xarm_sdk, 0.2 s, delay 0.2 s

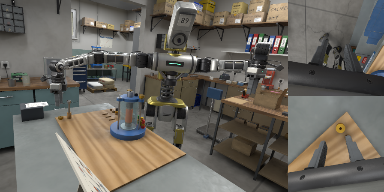R 307 -674 970, 0 0 -100, -99 -16 0, 42. L 402 351 1151, 0 0 -100, 59 -81 0, 37. Base. Camera 1218 -205 1301, -96 2 -26, 0 100 9
right.set_servo_cartesian([307.0, -673.8, 969.5, 180.0, 0.1, -80.7])
right.set_gripper_position(321)
left.set_servo_cartesian([401.6, 350.5, 1150.9, -179.9, 0.1, 36.3])
left.set_gripper_position(288)
base.move(0.0, 0.0, 0.0)

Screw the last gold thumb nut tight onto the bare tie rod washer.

right.set_servo_cartesian([292.3, -675.8, 910.1, 180.2, -0.2, -81.6])
left.set_servo_cartesian([401.6, 350.4, 1150.9, -179.9, 0.1, 36.3])
